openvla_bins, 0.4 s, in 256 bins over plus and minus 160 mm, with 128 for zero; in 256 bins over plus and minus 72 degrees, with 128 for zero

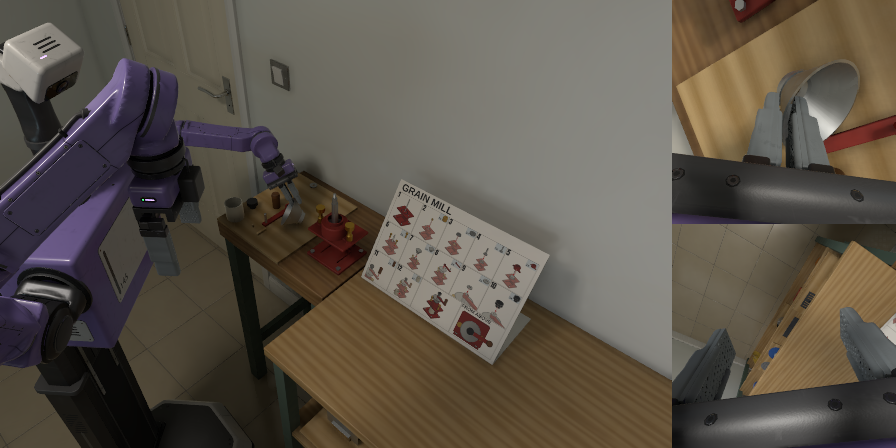R -214 21 714, 1 75 66, 7 -66 75, 94. L -125 -71 1610, 44 81 39, -89 43 11, 11. Base. Camera 1085, -1 -75 -66

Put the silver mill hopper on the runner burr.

128 128 128 128 128 128 255 126 123 121 128 126 128 0 128 128 128
